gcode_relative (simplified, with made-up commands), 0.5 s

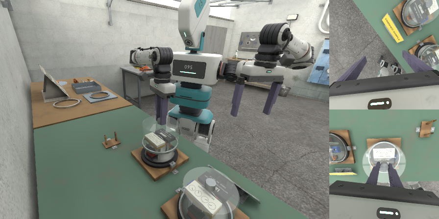R 538 20 1056, 0 0 -100, -57 -82 0, 29. L 445 347 1134, 0 0 -100, 60 -80 0, 128. Base. Camera 1051 275 1363, -83 -39 -41, -44 90 3

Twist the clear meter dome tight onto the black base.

T1 G91 G1 X0.7 Y-0.4 Z-42.3 A0.0 B0.0 C0.0 S19.1
